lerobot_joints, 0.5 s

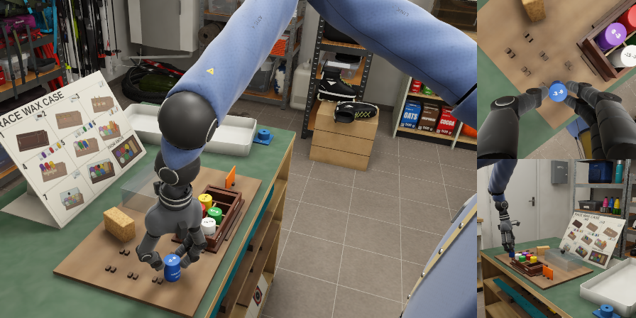R joints 114 -1 -113 112 -67 7 -47, 613 163 69, 16 -6 -98, -40 -92 -1, 28, tips 0 -25 178, 15 25 179, -15 25 179. Torso joints 614. Camera 146 590 687, 51 -70 -51, -79 -61 6
{"j1.pos": 114.3, "j2.pos": -0.7, "j3.pos": -112.8, "j4.pos": 111.6, "j5.pos": -67.1, "j6.pos": 6.8, "j7.pos": -46.6, "grip.pos": 18, "thumb_x.pos": 0.0, "thumb_y.pos": -25.4, "thumb_z.pos": 177.5, "index_x.pos": 15.2, "index_y.pos": 25.5, "index_z.pos": 178.8, "middle_x.pos": -15.2, "middle_y.pos": 24.8, "middle_z.pos": 178.6, "t1.pos": 614.4}

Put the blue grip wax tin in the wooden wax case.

{"j1.pos": 118.4, "j2.pos": 4.3, "j3.pos": -111.4, "j4.pos": 114.6, "j5.pos": -68.0, "j6.pos": 10.1, "j7.pos": -48.4, "grip.pos": 7, "thumb_x.pos": 0.0, "thumb_y.pos": -12.6, "thumb_z.pos": 172.6, "index_x.pos": 15.2, "index_y.pos": 15.7, "index_z.pos": 175.6, "middle_x.pos": -15.2, "middle_y.pos": 15.9, "middle_z.pos": 175.5, "t1.pos": 614.5}
